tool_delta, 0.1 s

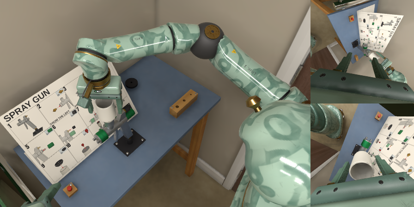R -150 627 486, 0 100 1, -100 0 3, 76. L -204 579 196, 0 64 77, -33 -73 60, 60. Base. Camera 905, 0 78 63, 100 0 0

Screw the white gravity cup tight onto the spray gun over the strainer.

R500501500500500500473 L500500500 B500500500
